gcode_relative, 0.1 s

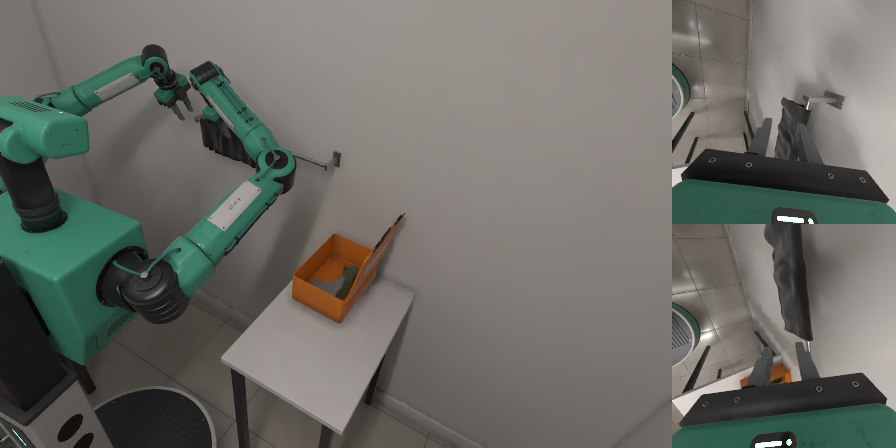R 688 -8 478, 42 -5 -91, 90 -9 42, 34. L 709 194 478, 41 -4 -91, 90 -11 41, 36. Base. Camera -322 -751 1063, 75 25 -61, 39 -92 10

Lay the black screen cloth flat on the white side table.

T1 G91 G1 X10.9 Y-1.0 Z3.7
T2 G91 G1 X12.3 Y-3.6 Z4.0
